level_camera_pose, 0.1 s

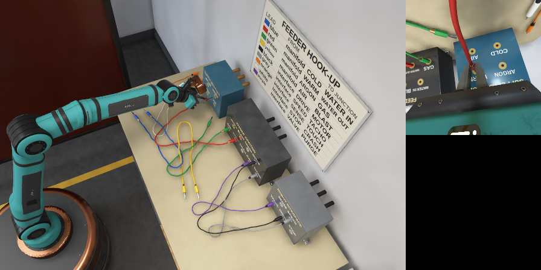R 30 1230 964, 69 65 32, -42 0 91, 12. Camera 1352, 2 85 53, 100 -3 0
R507808491569565532458500591012

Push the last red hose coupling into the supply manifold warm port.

R509807491569564532458500591000
